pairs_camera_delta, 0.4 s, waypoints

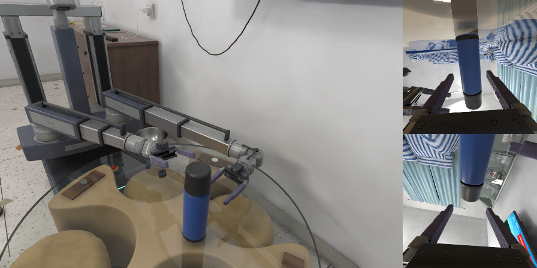R -67 77 691, 54 7 -84, 83 -24 51, 80. L 46 193 742, -68 43 -60, 74 38 -56, 80. Camera 1097, 6 -86 -51

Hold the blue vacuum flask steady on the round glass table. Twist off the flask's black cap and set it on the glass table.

R: position x=+22 y=+15 z=-29 rotation rx=-0.3 ry=+0.3 rz=-0.5 | L: position x=-28 y=+14 z=-26
